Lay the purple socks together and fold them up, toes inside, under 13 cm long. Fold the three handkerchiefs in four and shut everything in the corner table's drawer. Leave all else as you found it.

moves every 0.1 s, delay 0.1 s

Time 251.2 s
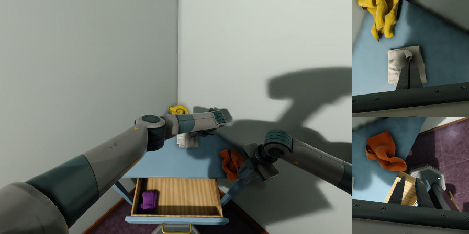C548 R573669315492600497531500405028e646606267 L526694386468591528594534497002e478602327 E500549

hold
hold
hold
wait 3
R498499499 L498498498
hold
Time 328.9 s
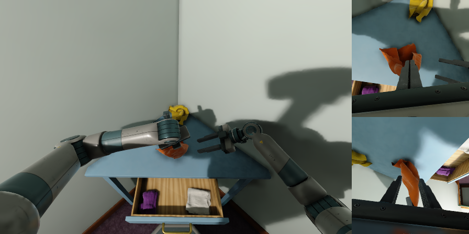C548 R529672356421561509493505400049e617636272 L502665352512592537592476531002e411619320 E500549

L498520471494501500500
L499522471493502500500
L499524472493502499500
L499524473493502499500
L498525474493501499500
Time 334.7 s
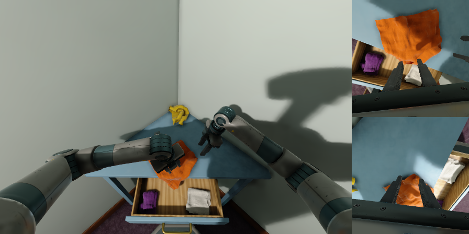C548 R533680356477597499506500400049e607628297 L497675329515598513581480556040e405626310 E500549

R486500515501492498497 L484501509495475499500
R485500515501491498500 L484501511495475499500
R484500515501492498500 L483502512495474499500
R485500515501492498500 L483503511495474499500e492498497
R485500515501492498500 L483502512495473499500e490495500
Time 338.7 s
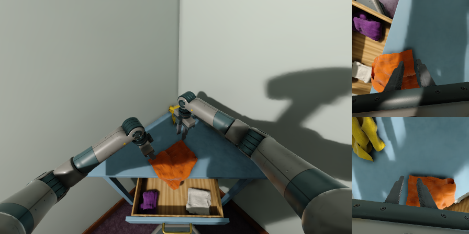C548 R507688380492599491559498420037e571617324 L467688351514599507446502584036e393633293 E500549

R495519496499493500500 L491524498497497503500
R497517497 L495520498498498502500
R499515498500497500500 L498516499
R500513498500499500500 L500513499
R501511499 L501511499
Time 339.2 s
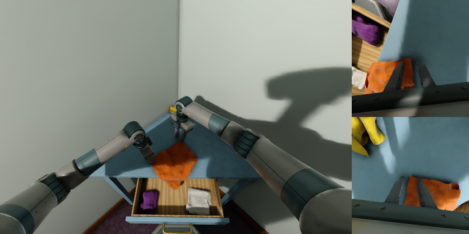C548 R506696380493599489565497424037e567618323 L465696351512599504443504582036e394635291 E500549

R501509499 L500509499
R501506499 L501506499
R500503499
L501502499
hold
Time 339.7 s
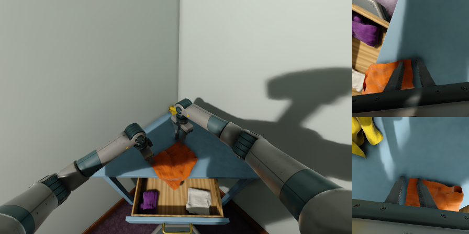C548 R506698380493599489565497424037e566618323 L465698351512599504443503582036e394635291 E500549

hold
R501500498500500500493 L501502498500500499494
R502500498500500500488 L502502497500500499489
R503500497 L503502495
R504500496500500500495 L503502495500500500495
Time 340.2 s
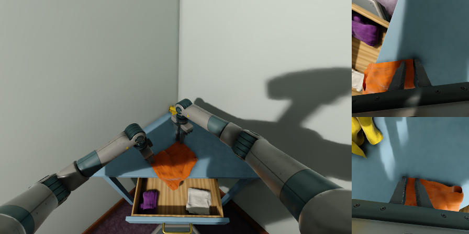C548 R506698380493599490565497424025e567618323 L465698351512599504443503582025e394635291 E500549

R504500495 L503502494
R504500495500500500493 L503502495499500500493
R504500496 L503502494
R504500496500500500496 L503502495500500500496
R504500496 L503502495
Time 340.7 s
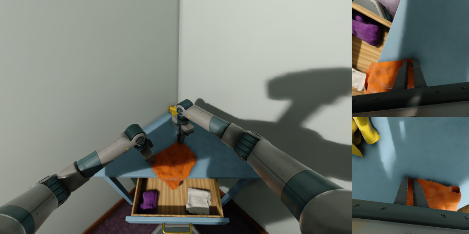C548 R507698378493599490565497424009e568619323 L466698349512599504443504582010e394636291 E500549

R503500496500500500497 L503502495500500500497
R503500496 L503502494
R503500496500500500495 L503502494
R503501496 L503502494
R503501496 L503502495
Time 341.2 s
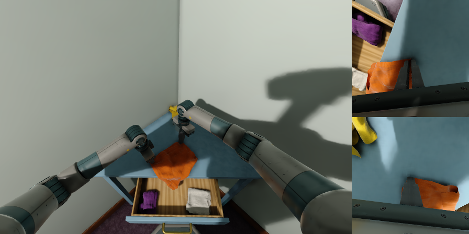C548 R508698377493599490565497424000e570620322 L467698348512599504443504582007e395636290 E500549

R503501496
hold
L501502497
hold
hold
R501498499500500501500
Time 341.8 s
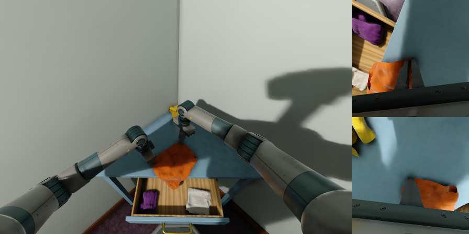C548 R509698377493599490565497424000e571620321 L468698347512599504443504582007e395636290 E500549

R501494499501500501510
R501490499502500502507
R500487499502500502510
R499487500
R498488502501500501525
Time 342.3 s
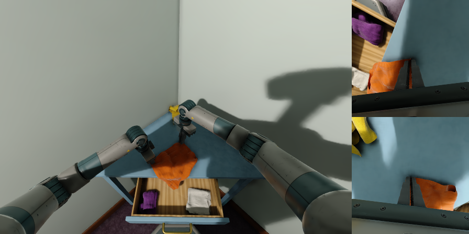C548 R509695376491599492565499424004e574620321 L467698347512599504443504582007e395636290 E500549

R497490505
R495492506500500500532
R495493505
R495495504
hold
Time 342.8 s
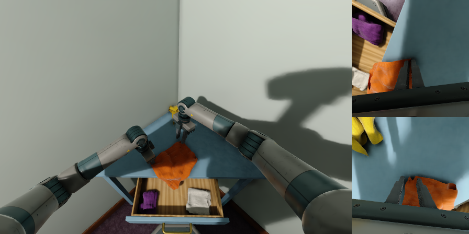C548 R507692379491599492565500424036e572618323 L468698347512599504443504582007e395636290 E500549

hold
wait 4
R501502499
R501506499
R502511499
R502515498e493506495
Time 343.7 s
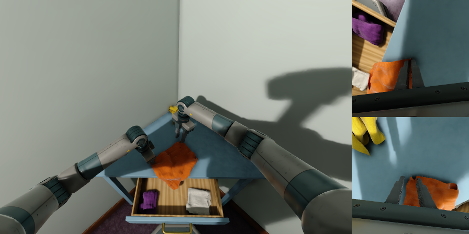C548 R507693379491599492565500424036e571618323 L468698347512599504443504582007e395636290 E500549

R502515498
R501513498
R501509499
R500504499
hold
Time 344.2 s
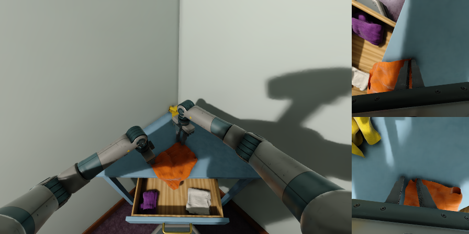C548 R507699379491599492565500424036e570620321 L467698347512599504443504582007e395636290 E500549

hold
R501501498501500500496
R502501497501500500491
R503501496
R503501496500500501495
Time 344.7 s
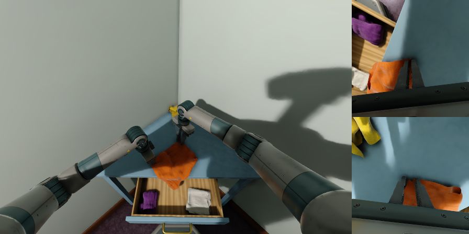C548 R507699379491599492565500424027e570620321 L468698347512599504443504582007e395636290 E500549

R504501495
R504501495500500501493
R504501495500500500500
R504501495500500500495
R504501495
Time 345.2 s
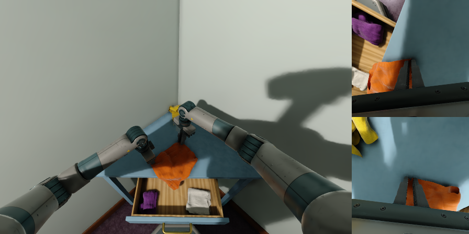C548 R508699377491599492565500424009e572621320 L468698347512599504443504582007e395636290 E500549

R504501495500500500497
R504501495
R504501495500500500495
R504501495
R504501495
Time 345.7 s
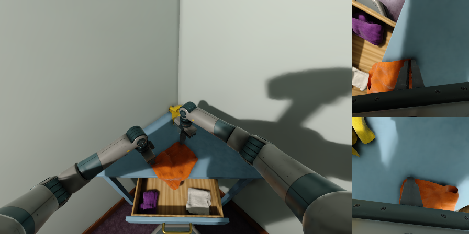C548 R510699376491599493565500424000e574621320 L468698347512599504443504582007e395636290 E500549

hold
hold
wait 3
R501498498 L500502498501500499500
R501495498499500500510 L500501499502500497500
R501490498500500500507 L500500498504500495500
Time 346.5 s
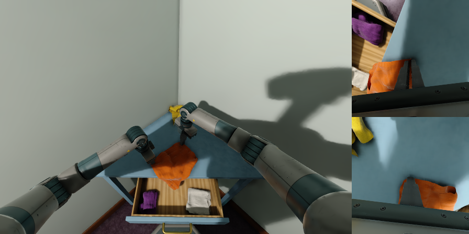C548 R510698375491599492565500424000e575622319 L467698347513599504444504582007e394636289 E500549

R501487499500501500513 L500499498505500493500
R500487500501504499500 L500498498506499491500e486503479
R498489501501507498524 L500497499507499490500
R496490503502513497500 L500496499506500491500
R494491505503518496512 L500496499505500493500
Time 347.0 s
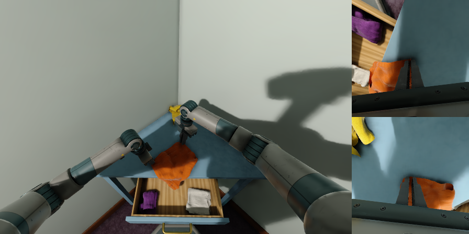C548 R510695375492599493561500421024e575621320 L467698347523597511443504582005e389637282 E500549

R494492507504522494500 L500497499503500496495
R495494507504523493505
R496495506503520494500
R496496505503516495500e485502501
R498497503502510497500e489502500
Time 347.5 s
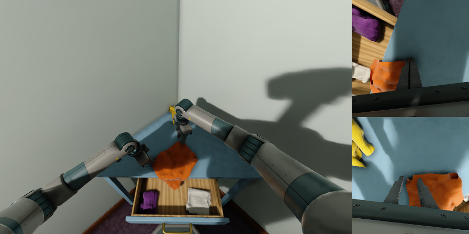C548 R508692378499600499536500407040e571621321 L467697347527595514444504583002e387637279 E500549

hold
hold
hold
hold
R501503498500501500500
R501507497499501500503
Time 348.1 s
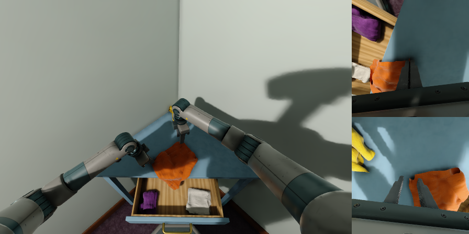C548 R507692379500600500532500405040e569621320 L467697347527595514444504582002e387637280 E500549

R502514496498502500500
R503517495498502500500
R504518495498502500500
R504515496499502500500
hold
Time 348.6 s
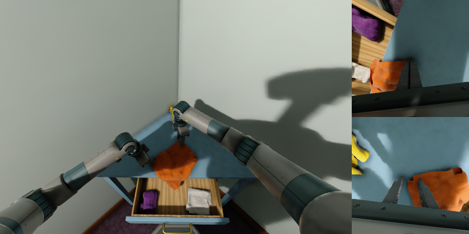C548 R508697378500600498529498404043e568623319 L467697347527595514444504582002e387637280 E500549

hold
R501501499
hold
hold
R501501498500500500495
R502501497500500500491
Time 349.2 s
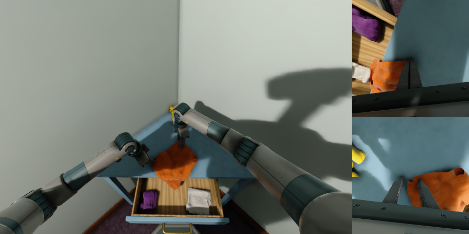C548 R508699378500600498528498404042e568623319 L467697347527595514444504582002e387637280 E500549

R502501496
R502501495500500500495
R502501494
R502501495500500500494
R502501495
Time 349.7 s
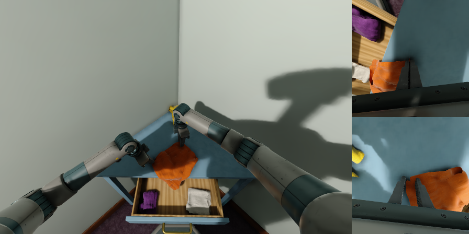C548 R509699376501600498528498404022e569624319 L467697347527595514444504582002e387637280 E500549

R502501495500500500496
R502501494
R502501495500500500495
R502501494
R502501495500500500496
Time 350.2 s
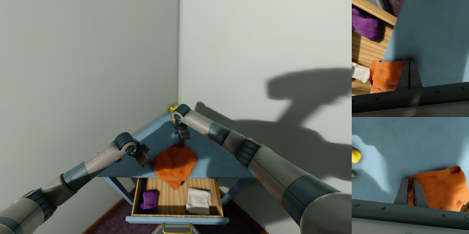C548 R509699375501600498528498404013e570624318 L467697347527595514444504582002e387637280 E500549

R502501494
R502501495500500500496
R502501494
R502501494500500500495
R503501494500500500495
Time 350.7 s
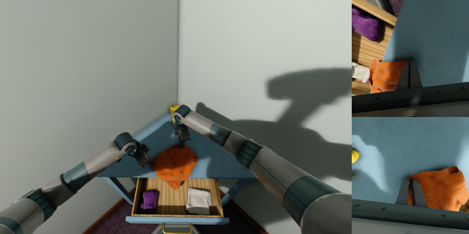C548 R509699373501600498528498404006e571625317 L467697347527595514444504582002e387637280 E500549

R503501495
hold
hold
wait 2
R501498497499500502500 L501497499
R501493497499500503500 L501494499501501501500
